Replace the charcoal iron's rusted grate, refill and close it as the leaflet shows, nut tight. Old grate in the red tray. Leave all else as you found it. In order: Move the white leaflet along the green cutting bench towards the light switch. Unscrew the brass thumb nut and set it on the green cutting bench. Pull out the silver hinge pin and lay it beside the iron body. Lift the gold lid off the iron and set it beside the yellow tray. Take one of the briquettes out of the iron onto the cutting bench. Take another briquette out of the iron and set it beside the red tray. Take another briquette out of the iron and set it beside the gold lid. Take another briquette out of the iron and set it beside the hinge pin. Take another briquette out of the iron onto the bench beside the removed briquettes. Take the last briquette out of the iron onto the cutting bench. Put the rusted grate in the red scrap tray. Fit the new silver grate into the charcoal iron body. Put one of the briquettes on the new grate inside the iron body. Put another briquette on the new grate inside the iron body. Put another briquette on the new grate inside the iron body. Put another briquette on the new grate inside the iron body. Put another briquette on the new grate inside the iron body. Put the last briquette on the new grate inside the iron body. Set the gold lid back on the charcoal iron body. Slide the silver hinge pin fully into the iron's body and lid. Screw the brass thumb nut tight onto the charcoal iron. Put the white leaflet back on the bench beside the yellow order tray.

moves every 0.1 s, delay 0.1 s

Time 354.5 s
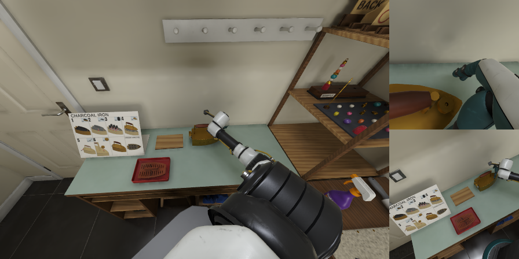C545 R538658412489599508556500583090t515496624i524599626m506601625r490540566l479539559e560611312

R477453485485513485500t500512500i500489500m500488500
R461447487485511491500t500513500i500488500m500488500
R450450491487506497500t500508500i500489500m500488500
R443455498490501503500t500505500i500489500m500488500
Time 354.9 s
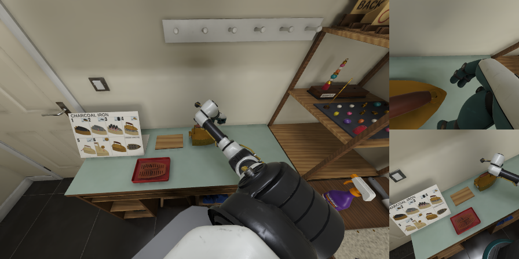C545 R530642407504600491567504574056t515513625i524583626m506585625r490540566l479539559e539611321

R441458503493498506500t500503500i500495500m500495500
R441461506497495508500i500495500m500495500
R440461508500493509500t500503500i500498500m500497500
R440461510502491510500i500497500
